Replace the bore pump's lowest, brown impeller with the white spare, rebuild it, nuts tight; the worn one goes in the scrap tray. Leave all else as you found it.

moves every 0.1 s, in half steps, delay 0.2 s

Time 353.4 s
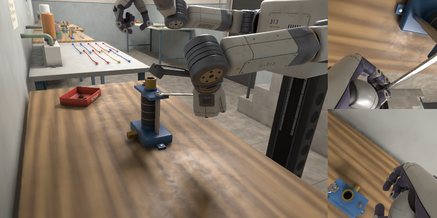C522 R483515434529596494419521445014t517526607i517567608m506543574r490541566l478539559e516503519 L531552405525512596493401514000t516461623i524449625m507447625r490457556l478458550e597511384

L505500498498498499500t505466482i494520490m498517489
L506500501498494499500t505467483i494518491m498516490
L508498501500490500500t505469484m499515490
L507498503500490500500t505470485i495517491m499515491
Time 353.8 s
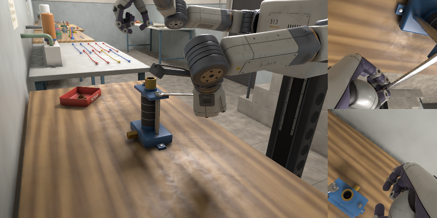C522 R483515434529596494419521445014t517526607i517567608m506543574r490541566l478539559e516503519 L531552405524513596492401515000t515461623i524449625m506447625r490457556l478458550e597511384

Lt505470486i494516492
L508500501t505471486i495517492m500513492
L516500503i495516492m501512493
L523498503i494513494m502512493
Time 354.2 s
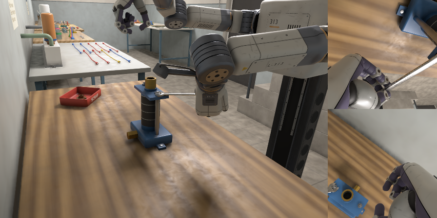C522 R483515434529596494419521445014t517526607i517567608m506543574r490541566l478539559e516503519 L531552406518513597492401514000t515462624i526450625m504448625r490457556l478458550e601510380

L527498503t504471486i495516492
L525498502t504473487i495518491m500514492
L514498504
Li495516492
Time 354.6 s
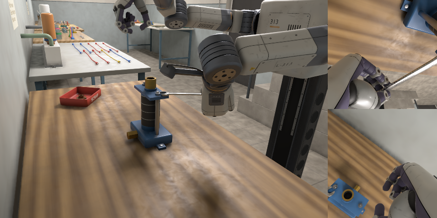C522 R483515434529596494419521445014t517526607i517567608m506543574r490541566l478539559e516503519 L535552406518513597492401515000t515461623i524448626m505447625r490457556l478458550e605510377

L499500502
hold
Rt500501500i500499500 Li498520490
R504500500500498500500 L502490505500496500500
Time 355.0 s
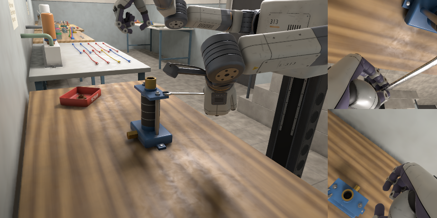C522 R483515434529596494419521445014t517526607i517567608m506543574r490541566l478539559e516503519 L536552407519513597492401515000t514461623i520448625m505447625r490457556l478458550e607510375

R509504499499492502500 L507476514500490500500
R518508499498484504500 L508472536499480502500i497518491
R529510499498474506500 L509486565498470504500e562478463
R537514501497468507500 L510498587500462504500e566482463
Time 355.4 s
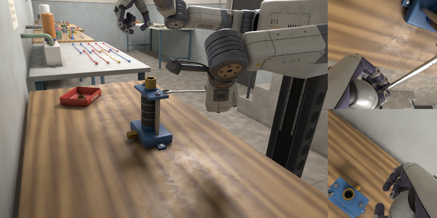C522 R484516434528596495421520442013t517527607i517567608m506543574r490541566l478539559e516503519 L537549408514513598491401514000t514461623i523448625m506447625r490457556l478458550e609509374

R539516500495464507500 L509504595500458504500
R542516499495462507500 L508504593500458504500
R542516499497460507500 L507504586500462504500
R542516499496462509500 L506504568500468504500
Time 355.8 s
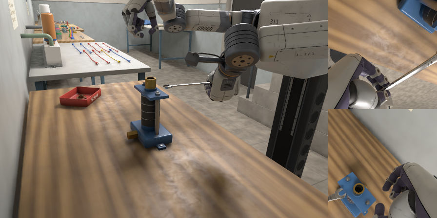C522 R491519434524597498435515426013t517527607i517567608m506543574r490541566l478539559e515508522 L537549425489514598490401513000t515461623i522448625m506447625r490457556l478458550e621505367

R542518499494462508500 L504502547498478504500
R542518499495462507500 L502502527499488502500
R542518499497460507500
R543516497497462507500 L499500502
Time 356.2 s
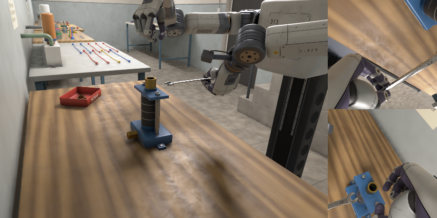C522 R499522434518598501456509411013t517527607i517567608m506543574r490541566l478539559e514512525 L538549437470514594491401511000t515461623i522448626m506447625r490457556l478458550e626503365

R545516497495462507500 Lt503474488
R544516499495462507500
R543518501494460508500
R542516499496460509500e501512503 L500500500
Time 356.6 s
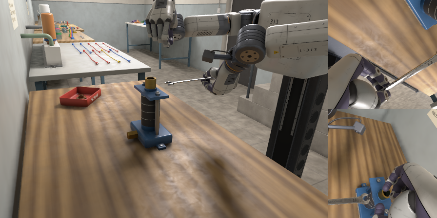C522 R508525433513599503481505402013t517527607i517567608m506543574r490541566l478539559e515517526 L537549438469513594491401511000t514461623i522448625m506447625r490457556l478458550e626503365

R542518499497462507500
R542518499497462507500
R544520499495462507500
R539530500495464507500
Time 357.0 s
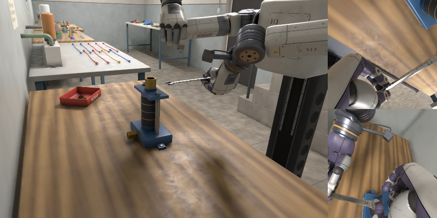C522 R516529433506600502507502400013t517527607i517567608m506543574r490541566l478539559e515520527 L537549438469513594491401511000t514461623i522448625m506447625r490457556l478458550e626503365

R537548501497468507500
R526556500498476506500
R513554501
R502538501
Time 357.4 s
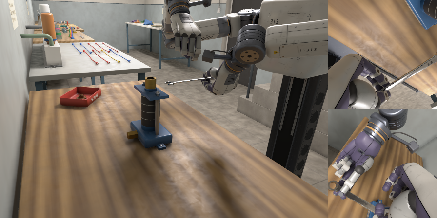C522 R523536433500600500531500405013t517527607i517567608m506543574r490541566l478539559e516525527 L538549438469513594491401511000t514461623i522448625m506447625r490457556l478458550e626503365

hold
R500504500
hold
hold
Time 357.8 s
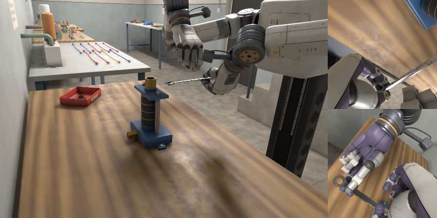C522 R524542433500600500533500406013t517527607i517567608m506543574r490541566l478539559e516530528 L538549438469513594491401511000t514461623i522448625m506447625r490457556l478458550e626503365

R500516500
R500532500500502500500
R501540503
R501536503500502500500 Lt502474488
R499530502
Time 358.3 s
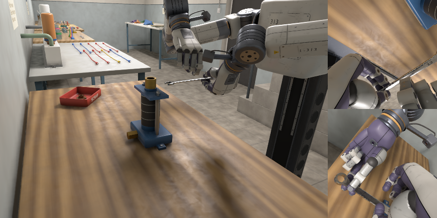C522 R524546433500600500533500405013t517527607i517567608m506543574r490541566l478539559e517531529 L538549438469513594491401511000t514461623i522448625m506447625r490457556l478458550e626503365

R500526500
R500516500
hold
hold
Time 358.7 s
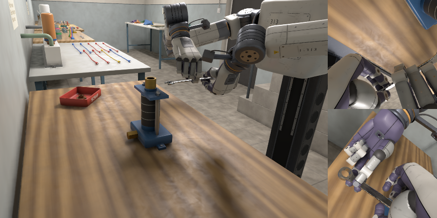C522 R524552434500600500532500405013t517527607i517567608m506543574r490541566l478539559e518535530 L537549438469513594491401511000t514461623i522448625m506447625r490457556l478458550e626503365

hold
Rt500505500i500495500
hold
Ri501495500
Ri501495500
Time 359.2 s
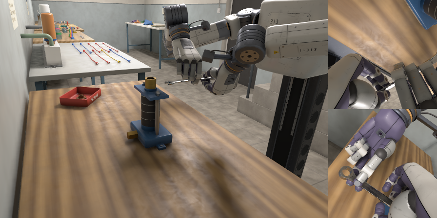C522 R524552434500600500532500405009t517529607i518564608m507543574r490541566l478539559e518535531 L537549438469513594491401511000t514461623i522448625m506447625r490457556l478458550e626503365

Rt500502500i501495500
Rt500502500i500495500
Rt500499499i500499499
Rt500501498i500498498m500500499r500500499
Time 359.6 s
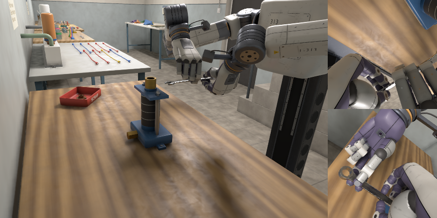C522 R524552434500600500532500405004t517532607i519558608m507543574r490541566l478539559e518535531 L538549438469513594491401511000t514461623i522448625m506447625r490457556l478458550e626503365

Rt501503498i501497498m500500497r500500497l500500497
Rl501500497
Rt500503499i500496499m500500497r500500497
Rt500503499m500500497r500500497l501501498
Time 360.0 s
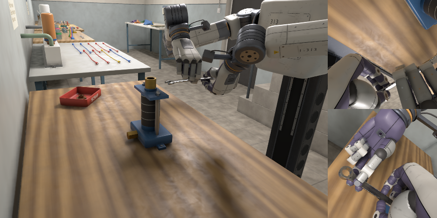C522 R524552434500600500532500405003t518533606i519558607m507544572r490541564l478540558e518535531 L537549438469513594491401511000t514461623i522448625m506447625r490457556l478458550e626503365

Ri501496498m500500497l500500498
Rm500500497r500500497l500500498 Lt501474488i497517492
Rm500500497l500500498
hold
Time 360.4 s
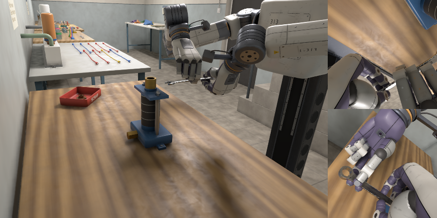C522 R524552434500600500532500405002t518533606i519557608m507544568r490540561l479540555e518535531 L538549438469513594491401511000t514461623i522448625m506447625r490457556l478458550e626503365

Rm500501498r500501498l500501498 Li497519491
Lt501480492i498516493m500510495
Lt500493498i499505498m500503498
Rr500501499 Lt500501500i498499500m500499500
R500500500 Lt499503500i498497500m500497500
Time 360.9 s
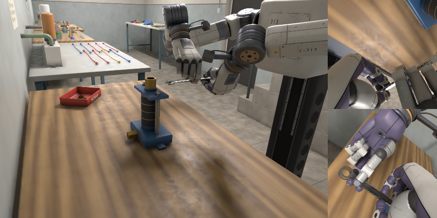C522 R524552434500600500532500405003t518533606i519557608m507545565r490541558l478541552e518535531 L538549438469513594491401511000t514461624i524448626m506447625r490457556l478458550e626503365

L500500500t499504500i499495500m499495500
Lt500517500i499481500m499483500r500502503l501502504
Lt501514500i500482499m500485500r500501503l501503504
Lt501509500i501489499r500502506l500501504
